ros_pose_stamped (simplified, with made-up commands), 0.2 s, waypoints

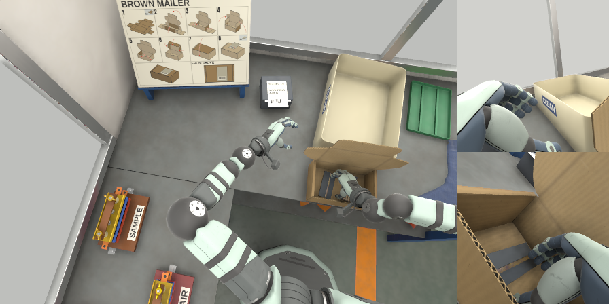R 462 51 849, 4 12 -99, 93 35 8, 56, tips 12 5 105, 17 73 105, 4 74 105, -11 74 102. L 554 257 985, 28 -74 -61, -92 -2 -39, 56, tips 12 -5 104, 18 -74 105, 3 -73 105, -10 -74 102. Base. Camera 162 370 1827, 32 9 -94, 25 -97 0
right_pose: {position: {x: 0.4623, y: 0.0514, z: 0.8494}, orientation: {x: -0.568, y: -0.820, z: -0.063, w: 0.017}}
right_gripper: {position: 0.0561}
right_thumb: {thumb_x: 0.0123, thumb_y: 0.0047, thumb_z: 0.1045}
right_index: {index_x: 0.0173, index_y: 0.0732, index_z: 0.1055}
right_middle: {middle_x: 0.0036, middle_y: 0.0736, middle_z: 0.1049}
right_ring: {ring_x: -0.0106, ring_y: 0.0737, ring_z: 0.1022}
left_pose: {position: {x: 0.5543, y: 0.2570, z: 0.9852}, orientation: {x: 0.582, y: -0.684, z: 0.413, w: 0.148}}
left_gripper: {position: 0.0560}
left_thumb: {thumb_x: 0.0123, thumb_y: -0.0048, thumb_z: 0.1042}
left_index: {index_x: 0.0179, index_y: -0.0736, index_z: 0.1048}
left_middle: {middle_x: 0.0029, middle_y: -0.0733, middle_z: 0.1050}
left_ring: {ring_x: -0.0104, ring_y: -0.0740, ring_z: 0.1020}
base: {forward: 0.0000, left: 0.0000, turn_left: 0.000}

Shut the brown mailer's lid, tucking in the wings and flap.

right_pose: {position: {x: 0.4625, y: 0.0512, z: 0.8497}, orientation: {x: -0.568, y: -0.821, z: -0.063, w: 0.017}}
right_gripper: {position: 0.0559}
right_thumb: {thumb_x: 0.0125, thumb_y: 0.0044, thumb_z: 0.1045}
right_index: {index_x: 0.0173, index_y: 0.0731, index_z: 0.1055}
right_middle: {middle_x: 0.0036, middle_y: 0.0737, middle_z: 0.1048}
right_ring: {ring_x: -0.0105, ring_y: 0.0741, ring_z: 0.1021}
left_pose: {position: {x: 0.5616, y: 0.2538, z: 0.9804}, orientation: {x: 0.609, y: -0.631, z: 0.441, w: 0.193}}
left_thumb: {thumb_x: 0.0123, thumb_y: -0.0046, thumb_z: 0.1042}
left_index: {index_x: 0.0178, index_y: -0.0738, index_z: 0.1048}
left_middle: {middle_x: 0.0029, middle_y: -0.0735, middle_z: 0.1051}
left_ring: {ring_x: -0.0104, ring_y: -0.0742, ring_z: 0.1020}
base: {forward: 0.0001, left: 0.0001, turn_left: 0.000}
